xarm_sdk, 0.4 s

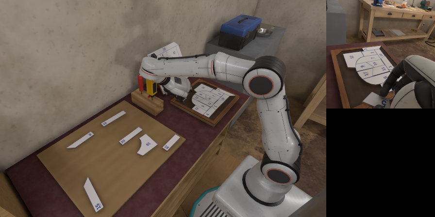R 614 -20 117, 29 -22 -93, -63 -78 -1, 9, tips 25 46 155, 25 89 157, 9 64 89, -14 61 80, -31 59 72. Base. Camera 80 575 744, 54 -50 -67, -68 -74 1
arm.set_servo_cartesian([613.5, -19.8, 117.1, -179.5, -21.1, -38.9])
arm.set_gripper_position(56)
arm.move_thumb(24.6, 46.0, 154.8)
arm.move_index(24.9, 88.9, 156.6)
arm.move_middle(9.0, 63.8, 88.8)
arm.move_ring(-14.0, 60.9, 79.5)
arm.move_little(-30.9, 59.1, 72.2)
base.move(0.0, 0.0, 0.0)

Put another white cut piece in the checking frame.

arm.set_servo_cartesian([624.2, -101.6, 108.6, -179.8, -21.5, -56.7])
arm.set_gripper_position(0)
arm.move_thumb(25.7, 59.5, 148.9)
arm.move_index(27.1, 76.4, 150.7)
arm.move_middle(9.0, 63.8, 88.7)
arm.move_ring(-14.4, 60.6, 79.6)
arm.move_little(-30.2, 58.7, 72.7)
